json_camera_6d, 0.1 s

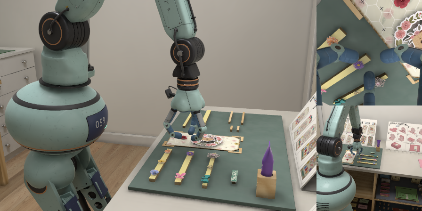R 86 94 1003, 3 95 30, 100 -5 7, 34, tips 0 -25 132, 22 13 132, -22 13 133. Base. Camera 446, -2 -95 -30
{"arm": {"position": [0.086, 0.094, 1.003], "rotation": [-0.085, -0.298, 0.951, 0.996, -0.053, 0.073], "gripper": 0.034, "thumb": [0.000, -0.025, 0.132], "index": [0.022, 0.013, 0.132], "middle": [-0.022, 0.013, 0.133]}, "base": [0.000, 0.000, 0.000]}

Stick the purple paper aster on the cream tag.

{"arm": {"position": [0.087, 0.106, 0.975], "rotation": [-0.206, -0.282, 0.937, 0.978, -0.086, 0.189], "gripper": 0.034, "thumb": [0.000, -0.025, 0.133], "index": [0.022, 0.013, 0.132], "middle": [-0.022, 0.013, 0.133]}, "base": [0.000, 0.000, 0.000]}
